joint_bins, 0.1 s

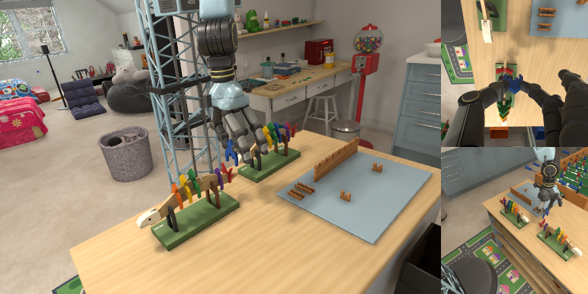R joints 21 67 -12 91 32 23 -53, 674 -343 209, 5 -1 -100, 100 -3 5, 15, tips 0 -21 175, 30 96 176, 0 18 177, -30 95 176. Torso joints 927. Camera 1201 -792 542, -71 55 -44, 65 75 -10

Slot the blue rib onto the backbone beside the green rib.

133 130 126 124 130 131 122 1 128 128 128 128 128 128 128 128 128 128 128 128 128
